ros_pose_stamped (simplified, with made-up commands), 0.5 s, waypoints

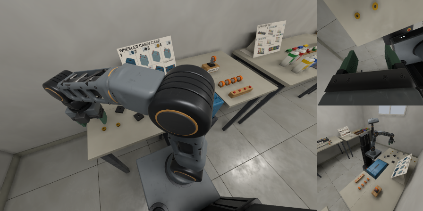R 333 296 202, -1 0 -100, -24 -97 0, 70. Base. Head -22 52. Camera 9 138 612, 57 -23 -79, -38 -93 0
pose: {position: {x: 0.3334, y: 0.2956, z: 0.2021}, orientation: {x: -0.993, y: 0.121, z: 0.005, w: 0.001}}
gripper: {position: 0.0700}
base: {forward: 0.0000, left: 0.0000, turn_left: 0.000}
head: {pan: -0.386, tilt: 0.908}

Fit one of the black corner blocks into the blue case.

pose: {position: {x: 0.4748, y: 0.2432, z: 0.0890}, orientation: {x: -0.974, y: 0.225, z: 0.000, w: 0.002}}
base: {forward: 0.0002, left: 0.0000, turn_left: 0.001}
